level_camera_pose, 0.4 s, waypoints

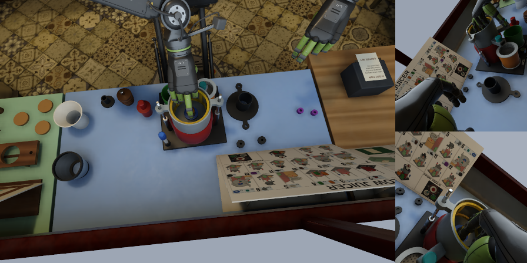R -26 558 291, 6 100 7, 8 6 -99, 84, tips 15 -12 123, 21 54 125, 4 120 124, -12 55 122, -28 76 109. L 289 501 397, 0 100 0, 54 0 84, 45, tips 16 -17 124, 23 -77 126, 6 -77 125, -10 -41 66, -21 -39 60. Base. Camera 1513, -2 96 29, 100 2 0
R494639323506600507508506401084t500500500i500500500m500500500r500500500l500500500 L572625349500600500554500584045t500500500i500500500m500500500r500500500l500500500 B500500500

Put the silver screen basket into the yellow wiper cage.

R491618319506600507508506401082m500494500r500499499 L553639339500600501570499571069t499512500i500488500m500488500
